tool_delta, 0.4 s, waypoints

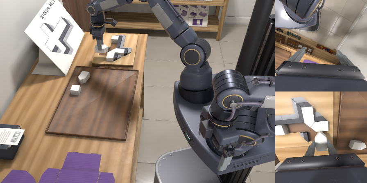R -211 833 1237, 0 100 0, -9 0 -100, 38. L 198 633 434, 0 100 0, 26 0 -97, 110. Base. Camera 930, -1 69 72, 100 1 0

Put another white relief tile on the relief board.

R509460508500500500492 L500500500 B500500500
